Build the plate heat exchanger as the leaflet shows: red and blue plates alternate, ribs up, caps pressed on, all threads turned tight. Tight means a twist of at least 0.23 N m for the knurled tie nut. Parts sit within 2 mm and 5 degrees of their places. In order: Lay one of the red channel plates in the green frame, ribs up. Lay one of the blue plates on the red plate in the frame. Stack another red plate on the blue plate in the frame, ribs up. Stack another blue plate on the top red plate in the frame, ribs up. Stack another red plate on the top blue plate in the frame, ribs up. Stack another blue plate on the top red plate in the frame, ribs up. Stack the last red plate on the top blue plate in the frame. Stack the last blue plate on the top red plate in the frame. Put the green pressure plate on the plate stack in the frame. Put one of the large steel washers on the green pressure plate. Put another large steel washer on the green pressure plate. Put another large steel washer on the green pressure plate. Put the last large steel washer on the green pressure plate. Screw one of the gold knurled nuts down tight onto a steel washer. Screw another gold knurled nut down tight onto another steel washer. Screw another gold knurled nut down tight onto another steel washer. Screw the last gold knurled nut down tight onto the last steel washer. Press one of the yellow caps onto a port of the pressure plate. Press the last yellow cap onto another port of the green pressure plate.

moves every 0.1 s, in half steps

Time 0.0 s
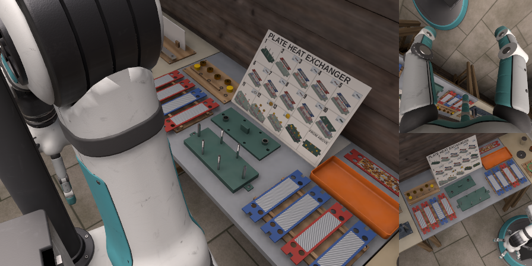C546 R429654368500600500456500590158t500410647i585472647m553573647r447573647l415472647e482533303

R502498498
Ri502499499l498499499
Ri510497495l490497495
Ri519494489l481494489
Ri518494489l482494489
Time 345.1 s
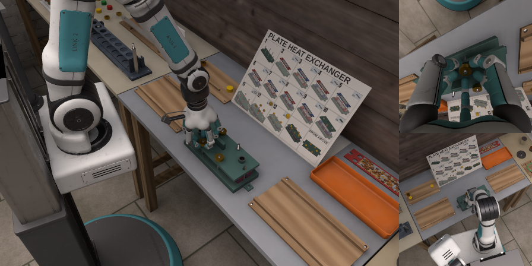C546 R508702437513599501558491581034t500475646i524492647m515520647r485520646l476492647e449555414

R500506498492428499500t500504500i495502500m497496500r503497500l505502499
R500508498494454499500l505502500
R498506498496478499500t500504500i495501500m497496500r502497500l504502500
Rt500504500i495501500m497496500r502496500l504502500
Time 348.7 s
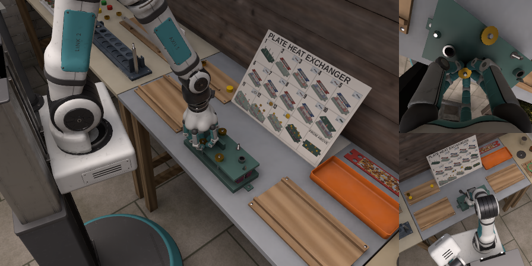C546 R508704436512599501515499401020t500481646i517495647m510514646r491516645l482493646e451555415

R496498497514600500500
R496496499508564499500i484516487m485487489r499478490l523500488
R498498498504526501500i486521487l524496488
R498498498t501515492m481490488r496476490l524493488
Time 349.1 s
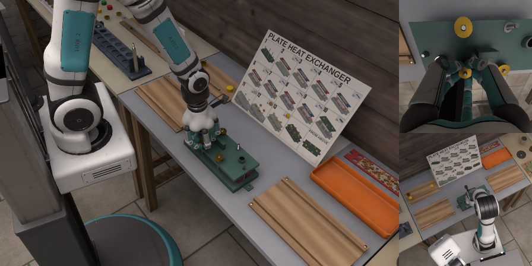C546 R508704436513599501470505405020t500481646i515489647m513511646r496518645l481497646e450555415

Rt501515492m480490488l524492488
Rt501515492i486522486m480491488l524491487
hold
hold
R496496497t501515492m479491488l524491487
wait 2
R498498498500500500500t501515491m478492488
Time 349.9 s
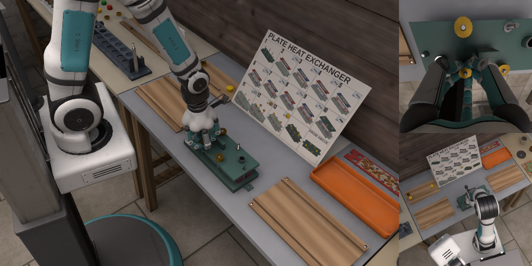C546 R508704436513599501470505405020t500481646i515489647m513512646r496517645l481497646e450555415

hold
hold
hold
R498498498500500500500
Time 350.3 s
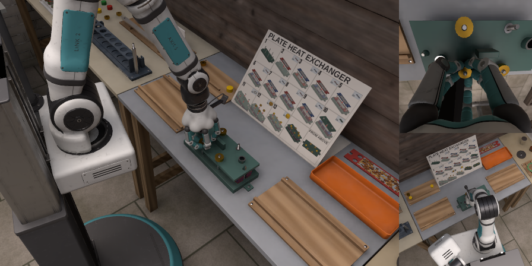C546 R508704436514599501472505404020t500481646i515490647m512512646r496517644l481496646e450555415

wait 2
Rt501515491m478492487r495477490
Rt501511494i486512490m485493492r501485493l518495492
Rt500503499i497505498m495498498r499495499l505498498
Rt500499500i501500500m501500500r499500500l500499500
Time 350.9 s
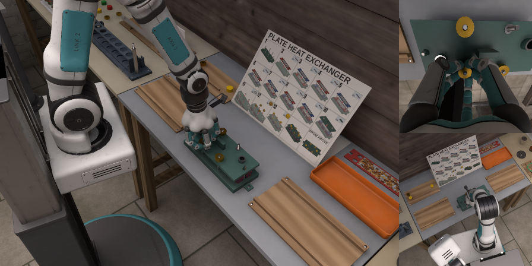C546 R508704436514599501473505404021t500480647i516489647m512513646r496518645l481497646e450555415

Rm500501500r499500500l499499500
Ri501501500m500501500r498500500
Rt500500499i502501499m499501499r498500500l499499500
Rt500497499i504501499m501503499r497502500l497498500
Rt500495500i509501499m502506500r493503501l496497500
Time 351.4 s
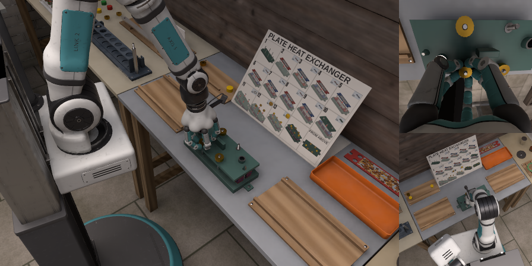C546 R508704436514599501472505404025t500478646i517488647m514515646r495519645l479496646e450555415

Rt500495500i510502499m502508500r491503501
Rt500498500i510502499m501505500r493501501l498498500
Ri510503500m500502500r496500501
Rt500501500i510504500l499499500
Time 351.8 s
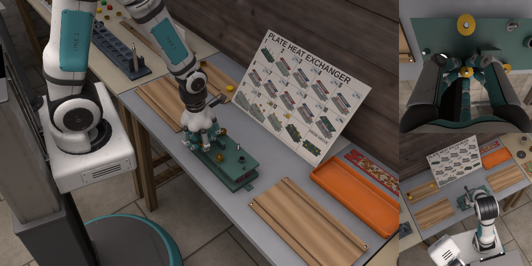C546 R507704436514599501472505404035t500474646i519487645m515521646r486521646l476493646e450555415

Ri512507501
Rr499499500
Ri513505503
R502500498502502502500i513505503
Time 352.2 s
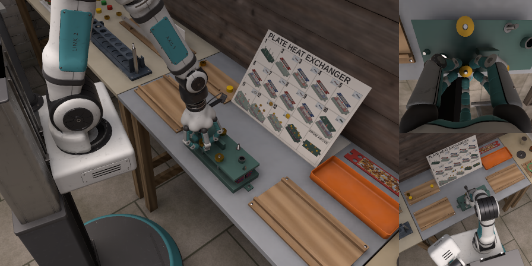C546 R508703436514599501472505404035t500475646i525494644m515521646r485521646l476493646e449555414

R501484504501506504500i508502503
R502468514501502504500i506501503
R502462537502486502500i499498502
R504466560502474502500t500498500i495496500m501502500r499502500l498499500
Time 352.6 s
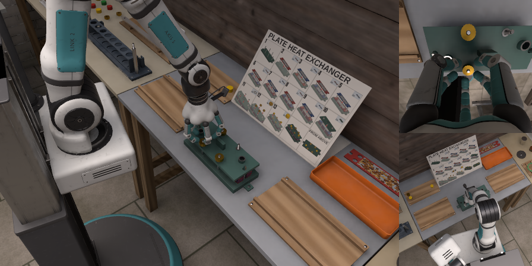C546 R508698440513599503474506404035t500475646i533496648m515521646r485520646l476492646e445554413

R506478574502466502500i494496499
R505490578502464502500i495497499
R505496578502464502500
R505498578504464503500
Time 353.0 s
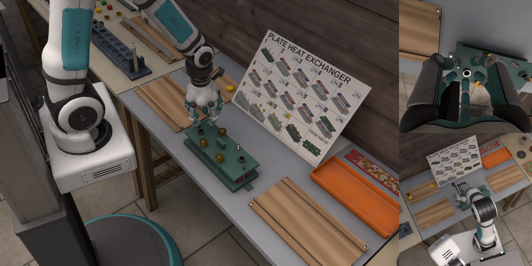C546 R509695458510599506500506400039t500473646i527491647m516522646r484522646l474492646e448555418

R503500576504464503500
R503498576502464502500
R505498578502464502500
R505498578502464502500
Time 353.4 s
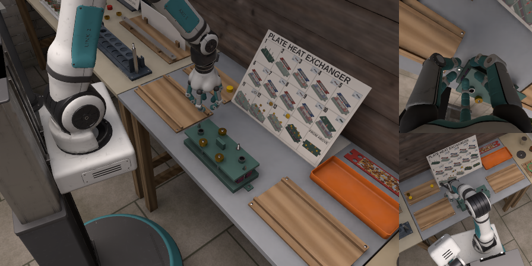C546 R510695476506599509528507404039t500473646i526491647m516523646r484522646l474492646e453558426

R505498578504464503500
R503498576504464503500
R505498576502464502500
R505496578502464502500
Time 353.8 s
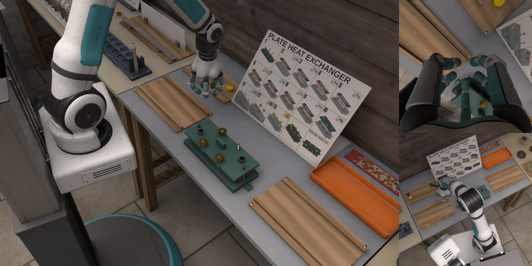C546 R512695493502599510553508415039t500473646i526491647m516523646r484522646l474492646e458562435

R505496578502464502500
R503498576500464502500
R503498576500464502500
R505498578502464502500
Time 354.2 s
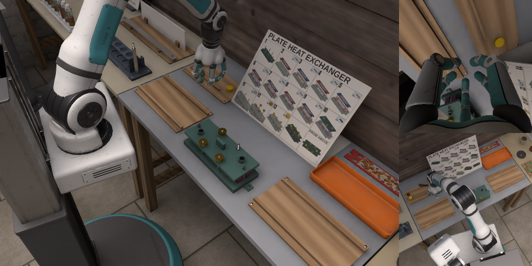C546 R513695511497600509574508433039t500473646i526491647m516523646r484522646l474492646e463568445

R505496578502464502500
R505496578500464500500
R503498578500464500500
R503498578500464502500
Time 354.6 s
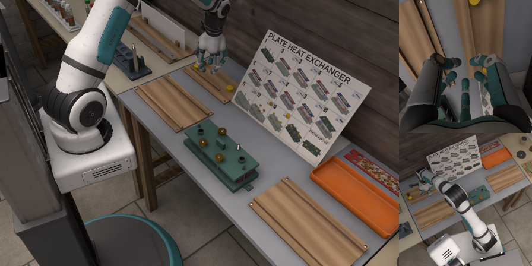C546 R514695529494600507590509456039t500473646i526491647m516523646r484522646l474492646e466577455

R503496578500466502500
R505498578500466500500
R505500578500464500500
R505504578500464500500
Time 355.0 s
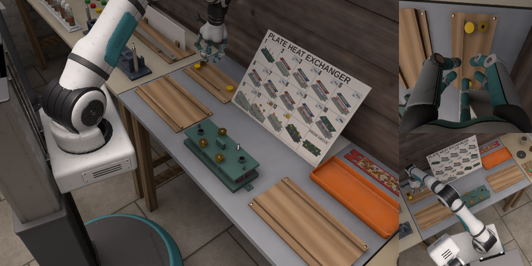C546 R515695547491600504598510482039t500473646i526491647m516523646r484522646l474492646e469590466

R503510578500464500500
R504522574500466500500
R502538563500470500500
R502550551502476500500
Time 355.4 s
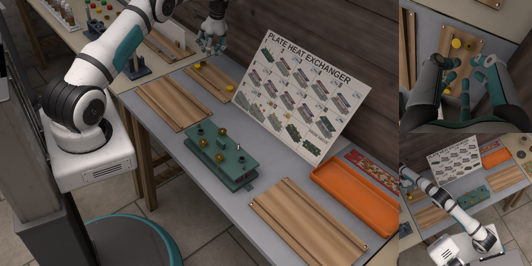C546 R516699562490599501599510505039t500473646i526491647m516523646r484522646l474492646e472612478

R501548533502486500500
R500542512502494500500
R500524502
R498506498
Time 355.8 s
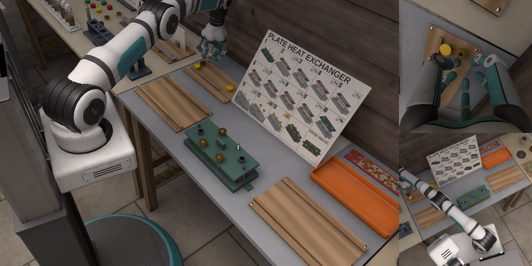C546 R516709568489599500598511515039t500473646i526491647m516523646r484522646l474492646e473625481

hold
hold
hold
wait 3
R499496496
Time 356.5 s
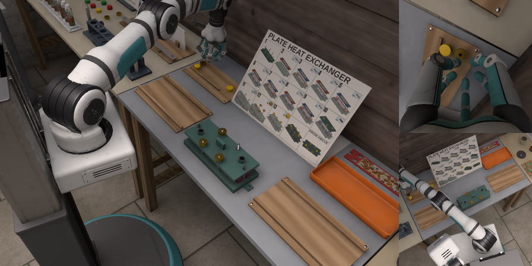C546 R516709568489599500598511515039t500473646i526491647m516523646r484522646l474492646e473625481

hold
hold
hold
R490504496500498498500
R480508497498496498500
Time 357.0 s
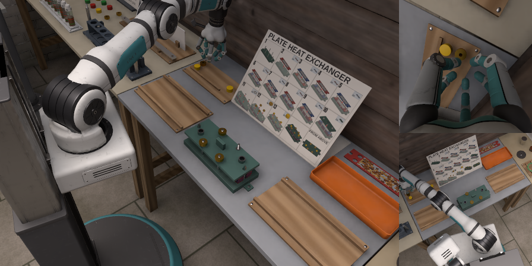C546 R516709568489599500598510515039t500473646i526491647m516523646r484522646l474492646e472624481

R472510497498494498500
R472512497
R478518498500496500500
R484524497
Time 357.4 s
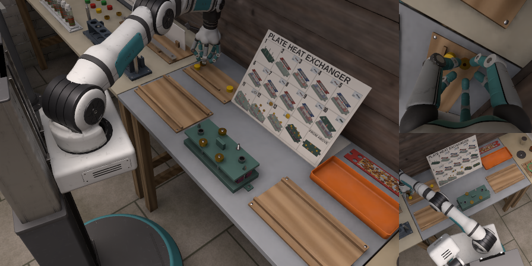C546 R510713568491600499598509519039t500473646i526491647m516523646r484522646l474492646e470622482

R490524496
R494516497
R496508497
hold
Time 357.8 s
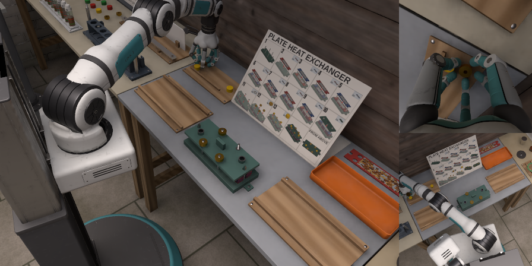C546 R509718568490600499598510519039t500473646i526491647m516523646r484522646l474492646e470623483

hold
R501496496t500501500i498501500m499499500r501499500l501500500
Rt500504500i495502500m498496500r503496500l504501500
Ri495502500
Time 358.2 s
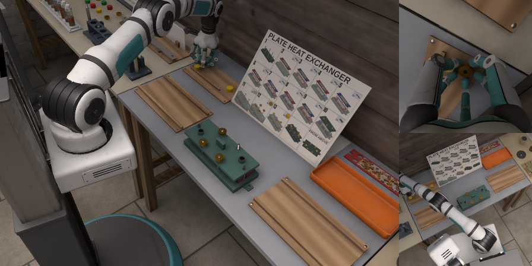C546 R509718568490600499598510519035t500475646i524492647m515521646r485521646l475492646e470623483

Rt500504500i495502499m497496500r503496500l504501500
Rt500504500i494502499m497496500r503496500l504501500
Rt500504500i495502500m497496500r503496500l504501500
Rt500504500m497496500r503496500l504501500
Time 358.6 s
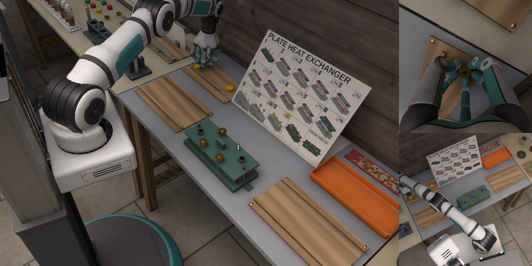C546 R509718568490600499598510519025t500479647i519494647m512516647r488516647l479493647e470623483

Rt500502500i500499500m497496500r503496500l505502500
Rt500499500m498498500r500500499l500500499
Rt500503498i494502497m497496497r503495497l505502497
Rt500507497i488504495m494493495r506492495l509503495
Rt500509496i487505494m494492494r507491495l511504495
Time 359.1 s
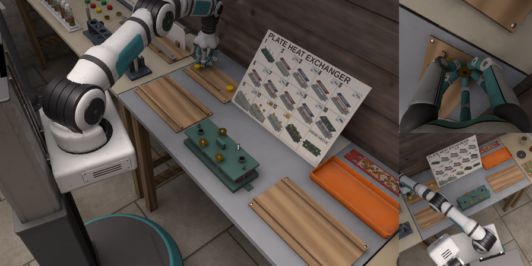C546 R509718568490600499598510519022t500480646i518494647m511515646r489515646l480493646e470623483

Rr507491495
Ri489503494r507491494
Rm494491494l511503494
Ri488503494
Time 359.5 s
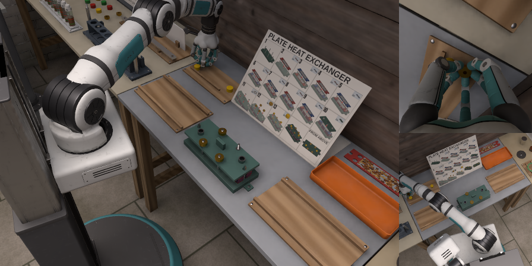C546 R509718568490600499598510519022t500481646i517495646m511515646r489515646l480494646e470623483

Rl512503494
R498494498t500508496m493491495r507490494
R498480498
R499462496
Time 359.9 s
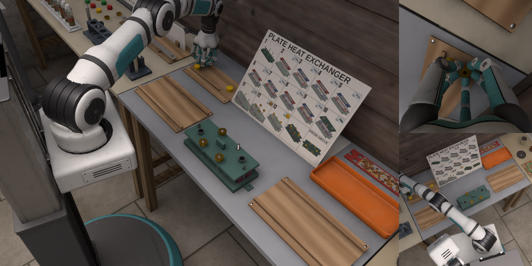C546 R509717568490600499598510519021t500481646i518495647m511514646r489515646l481493646e470622483

R500444488500498498500
R502434478500494498500
R506434465500488500500
R509446449500482500500
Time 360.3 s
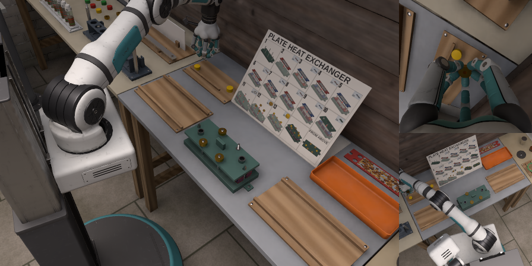C546 R510704564491600499597509524021t500481646i518495647m511514646r489515646l481493646e469610479

R510460439500478500500i487502493m493491494r508491494
R512468431500476498500
R516474419500472498500
R518480408500468498500
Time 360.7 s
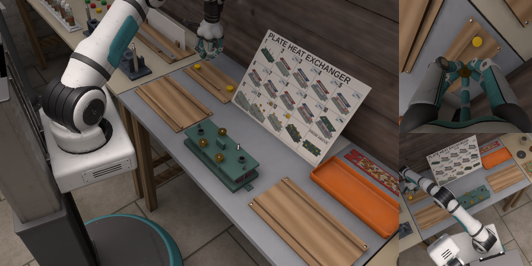C546 R513697549493600498591507542021t500481646i517495646m511514646r489515646l481493646e468594470

R519486400500466500500
R517490399500466500500
R519494398500466498500
R519498398498464498500
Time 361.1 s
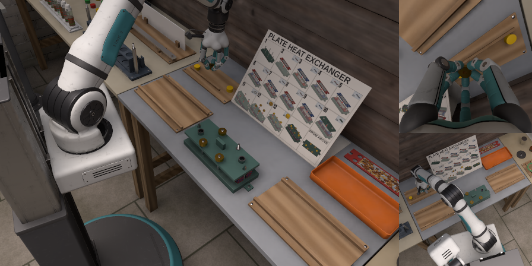C546 R516695530494600497579506561021t500481646i517495646m511514646r489515646l481493646e468581458

R519498398500464498500
R519498400500466498500
R519496398500466498500
R519496398500464498500
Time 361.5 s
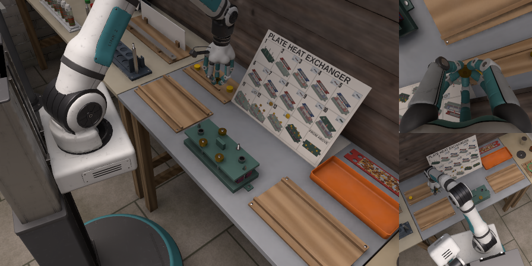C546 R521695505497600497557504582021t500481646i517494646m511514646r489515646l481493646e467572447

R519498398500464500500
R517498399500466500500
R519498400500466498500
R519498398502464498500
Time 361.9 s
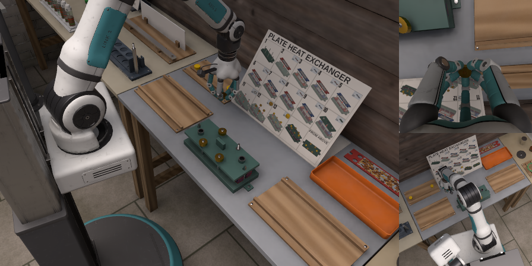C546 R526695483498600497533503594021t500481646i517494646m511514646r489515646l481493646e467566436

R519498398502464500500
R519498398500464500500
R519498400500464498500
R519498398500464498500
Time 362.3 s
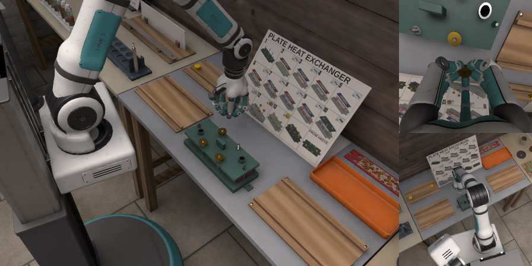C546 R530695461499600499506501600021t500481646i517494646m511514646r489515646l481493646e466563426

R519498398500466500500
R519498400500466500500
R515500411502468500500
R513500425502474498500
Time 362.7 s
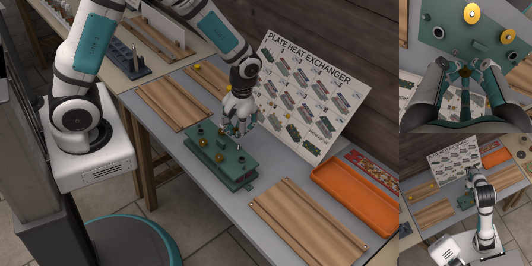C546 R534696442499600500483500598021t500481646i517494646m511514646r489515646l481493646e466561417

R508504451500484498500
R504506474498492500500
R502504490498496500500
hold
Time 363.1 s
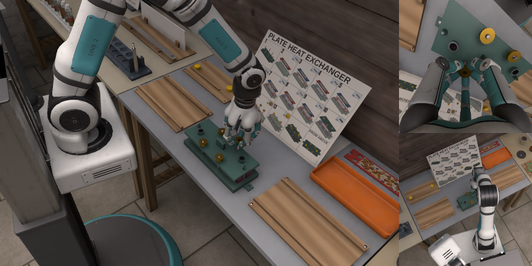C546 R536697433499600500472499596021t500481646i517494646m511514646r489515646l481493646e467561415

hold
hold
hold
R500500500
R500500502i488502494m492492493r507490494l512503494
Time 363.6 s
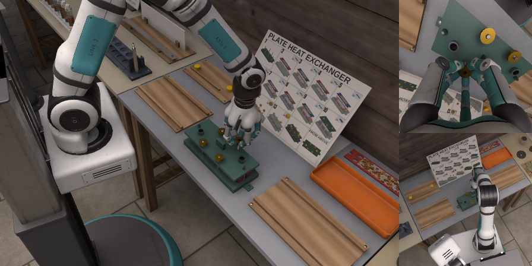C546 R536697433500600500472500596021t500481646i517494646m511514646r489515646l481493646e467561415

hold
hold
hold
R498500498
R500504498
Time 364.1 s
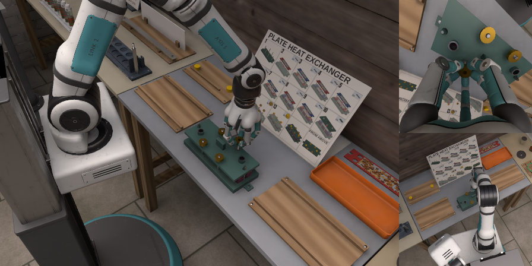C546 R536697433500600500472500596021t500481646i517495646m511515646r489515646l481493646e467561415

R500508498
R500508500
R498508500
R498508498
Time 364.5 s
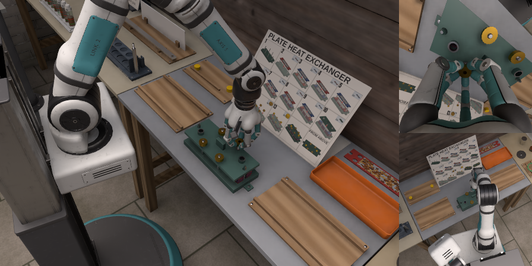C546 R536699433500600500472500596021t500480646i517494646m510514646r489515646l481493646e469562416

R498508498t500509495m493492495r507491494
R498508500
R498508500
R498508498
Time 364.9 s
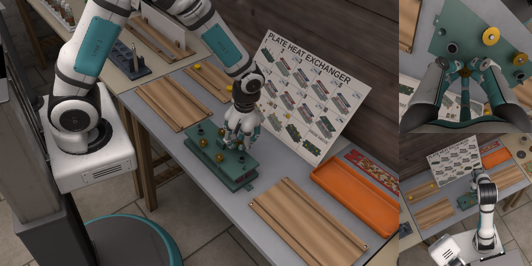C546 R536701433500600500472500596021t500481646i517495646m511515646r489515646l481493646e470563416

R498506498
hold
hold
R498500500500542500500t500512494i482502490m490486490r511485490l517505491
